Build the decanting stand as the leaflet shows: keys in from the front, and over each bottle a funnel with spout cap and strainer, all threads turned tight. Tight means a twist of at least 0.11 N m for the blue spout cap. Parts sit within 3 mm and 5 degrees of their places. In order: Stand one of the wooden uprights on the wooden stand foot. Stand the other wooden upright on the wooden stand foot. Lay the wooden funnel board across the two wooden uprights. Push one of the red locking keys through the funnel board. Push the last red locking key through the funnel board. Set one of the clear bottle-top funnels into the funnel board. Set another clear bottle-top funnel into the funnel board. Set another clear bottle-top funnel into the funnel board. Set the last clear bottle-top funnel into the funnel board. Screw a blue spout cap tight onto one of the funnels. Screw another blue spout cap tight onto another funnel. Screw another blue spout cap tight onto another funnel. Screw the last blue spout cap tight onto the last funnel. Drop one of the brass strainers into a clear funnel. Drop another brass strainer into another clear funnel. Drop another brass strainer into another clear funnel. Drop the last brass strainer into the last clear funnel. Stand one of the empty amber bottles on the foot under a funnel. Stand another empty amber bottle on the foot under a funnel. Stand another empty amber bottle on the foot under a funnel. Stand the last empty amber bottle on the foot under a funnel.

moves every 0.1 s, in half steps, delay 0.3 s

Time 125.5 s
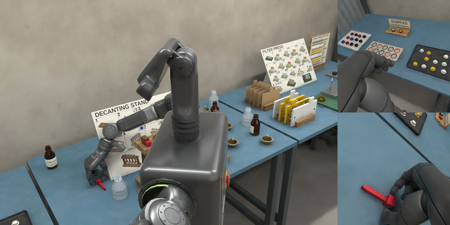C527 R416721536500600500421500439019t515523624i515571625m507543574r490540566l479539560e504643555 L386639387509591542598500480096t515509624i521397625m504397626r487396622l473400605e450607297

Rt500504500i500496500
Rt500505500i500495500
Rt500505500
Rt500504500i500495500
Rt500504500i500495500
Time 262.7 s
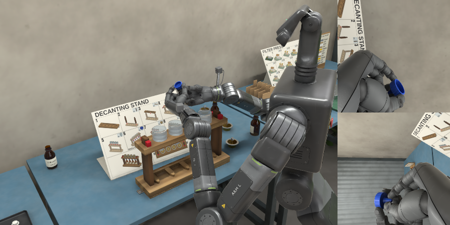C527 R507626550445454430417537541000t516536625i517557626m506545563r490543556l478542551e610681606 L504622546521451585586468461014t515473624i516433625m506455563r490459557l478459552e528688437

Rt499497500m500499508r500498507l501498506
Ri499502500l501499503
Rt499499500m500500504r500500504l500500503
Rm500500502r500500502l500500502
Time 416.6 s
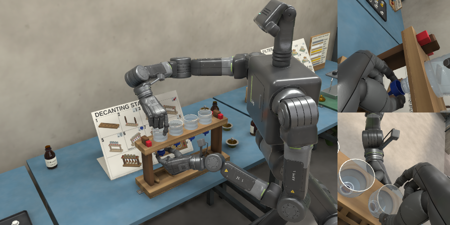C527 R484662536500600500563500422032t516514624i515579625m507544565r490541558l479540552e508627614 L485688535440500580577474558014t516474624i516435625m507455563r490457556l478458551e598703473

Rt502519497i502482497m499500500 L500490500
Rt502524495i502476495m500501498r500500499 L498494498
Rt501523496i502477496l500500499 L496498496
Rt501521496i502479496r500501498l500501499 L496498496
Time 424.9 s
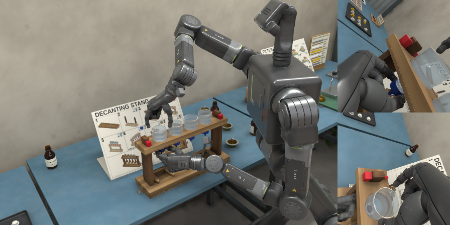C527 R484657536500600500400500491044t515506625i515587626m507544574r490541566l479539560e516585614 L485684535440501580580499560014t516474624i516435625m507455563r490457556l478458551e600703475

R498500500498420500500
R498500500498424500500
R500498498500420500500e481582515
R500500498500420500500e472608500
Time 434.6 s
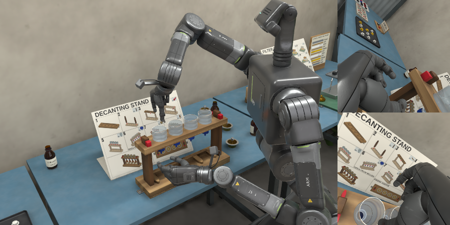C527 R483646541500600500464500593045t515506624i515587626m507544574r490541566l479539560e517578588 L490678506444510582583501556026t515482624i515425626m506457574r490459566l478461559e602693442

R501492516 L498448466467516490500
R501494510 L498450464467516488500
R502496506 L496448462467516488500
L496448464467516488500
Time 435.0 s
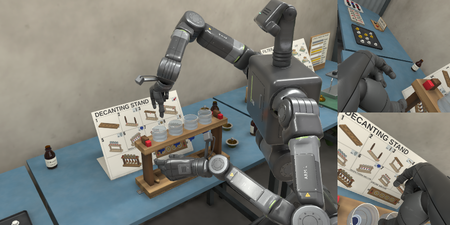C527 R483645545500600500463500593045t515506624i515587626m507544574r490541566l479539560e518577593 L489669498455533583589507545026t515482624i515425626m506457574r490459566l478461559e587669415

L496448466469516488500
L498446466467516488500
L498446466467516488500
L498448468467516488500
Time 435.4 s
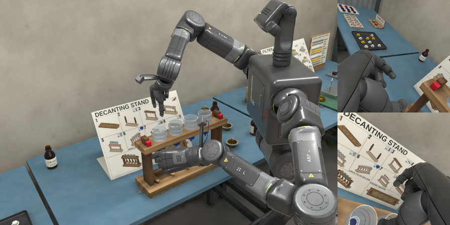C527 R483644546500600500463500593045t515506624i515587626m507544574r490541566l479539560e518577594 L488660489468556577594508533026t515482624i515425626m506457574r490459566l478461559e580644404

L496448468469516488500
L498450470469518488500
L498450470467518488500
L498454474469516490500
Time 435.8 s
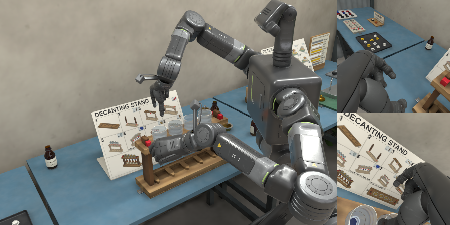C527 R483644546500600500463500593045t515506624i515587626m507544574r490541566l479539560e518577594 L488650481481575564597506521026t515482624i515425626m506457574r490459566l478461559e578633402

L499458476473514490500
L501472484482508493500
R502498502 L502486494492504498500
L502496502
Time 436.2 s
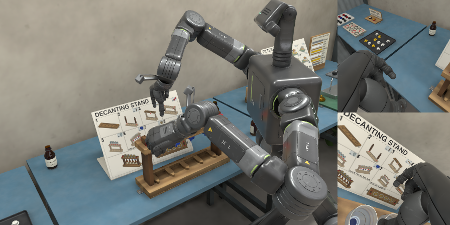C527 R483644546500600500463500593045t515506624i515587626m507544574r490541566l479539560e518577594 L488641474494588547600502509026t515482624i515425626m506457574r490459566l478461559e570631404

hold
hold
hold
hold
R502498504 L502496504
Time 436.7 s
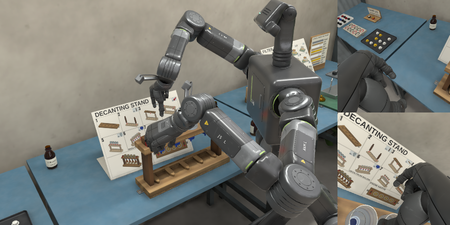C527 R483644546500600500463500593045t515506624i515587626m507544574r490541566l479539560e518577594 L488639472498590543600500506026t515482624i515425626m506457574r490459566l478461559e566630405

hold
L504498504
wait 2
B499501498
B494506491
L502496502 B486515479
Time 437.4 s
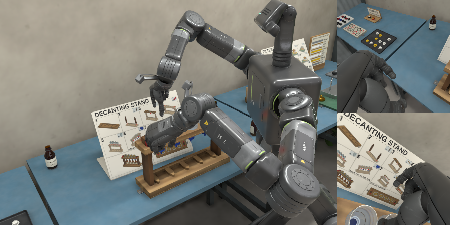C527 R483644546500600500463500593045t515506624i515587626m507544574r490541566l479539560e518577594 L488639473497590543600500506026t515482624i515425626m506457574r490459566l478461559e566630405

B477525465
B470534454
B464541445
B460547438
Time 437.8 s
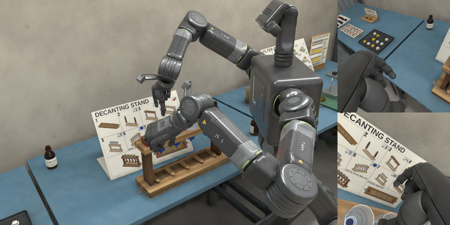C527 R486645548501600499467501594045t515506624i515587626m507544574r490541566l479539560e522577593 L488639474500591542600500502026t515482624i515425626m506457574r490459566l478461559e565630403

R500500498 B458549434
B457551431
B457550432
B458549433
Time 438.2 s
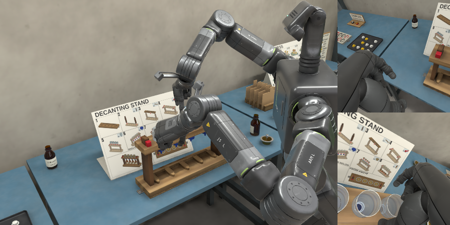C527 R507644547500600500483500599045t515506624i515587626m507544574r490541566l479539560e546576588 L496639474506590542599500485026t515482624i515425626m506457574r490459566l478461559e560630393

B463544441
B468538449
B473531458
B480522469
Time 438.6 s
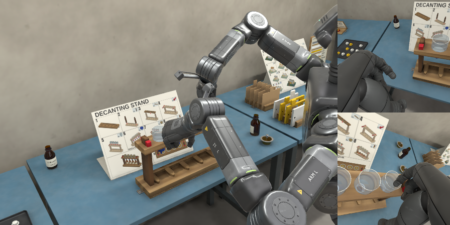C527 R528644543500600500503500600045t515506624i515587626m507544574r490541566l479539560e576577576 L504639474514590540594500466026t515482624i515425626m506457574r490459566l478461559e550630383

B488512482
hold
hold
hold
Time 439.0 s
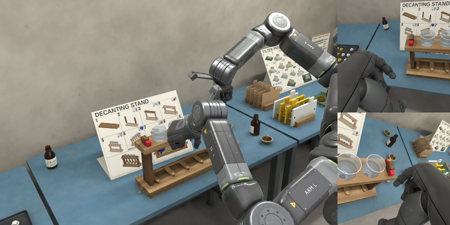C527 R540644539500600500514500599045t515506624i515587626m507544574r490541566l479539560e593577565 L508639472519590539590500456026t515482624i515425626m506457574r490459566l478461559e543630377

hold
hold
hold
hold
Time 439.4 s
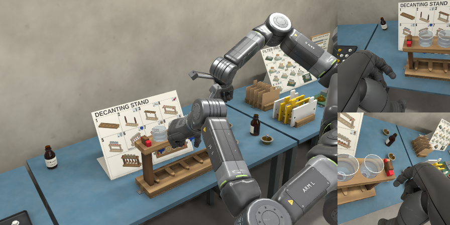C527 R541645541500600499514501599045t515506624i515587626m507544574r490541566l479539560e595577565 L508639475519591538590500455026t515482624i515425626m506457574r490459566l478461559e542630377

hold
hold
hold
R508498525500494500500t500501500
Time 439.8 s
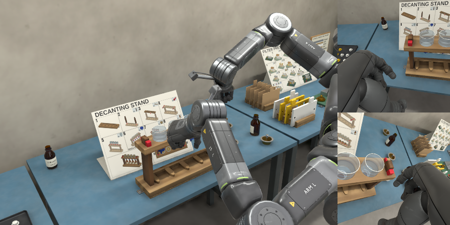C527 R541644539500600500514500599045t515506624i515587626m507544574r490541566l479539560e594577564 L508639473519590538590500456026t515482624i515425626m506457574r490459566l478461559e543630376

R517498552500490500500t500507500i500495500
R525498581500484500500t500511500i500490500
R529498599500480500500t500511500
R532498609500478500500t500510500i500490500e574500577
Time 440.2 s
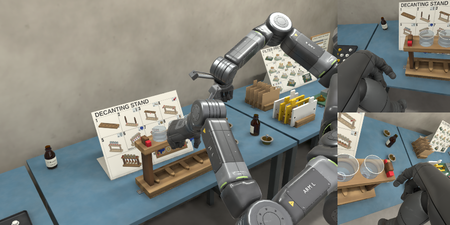C527 R541645543500600500512500599044t515506624i515587626m507544574r490541566l479539560e595577565 L508639473519590538590500456026t515482624i515425626m506457574r490459566l478461559e542630376

R531498612500478500500t500509500e581504574
R531498612501478502500i500493500e584512570
R532502609501476502500t500502500i500495500e585520567
R531510607500478500500t500500499i500495499e584526561
